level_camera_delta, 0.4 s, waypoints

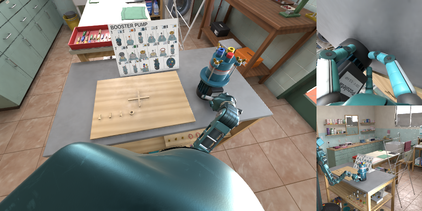R 304 567 401, -8 74 67, -81 33 -47, 51, tips 0 -46 152, 5 3 151, -43 25 153. Base. Head 34 57. Camera 590, 0 84 55, 100 0 0

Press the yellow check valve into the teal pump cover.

R500503501499500500499t500499501i500500500m502499502 B501500502
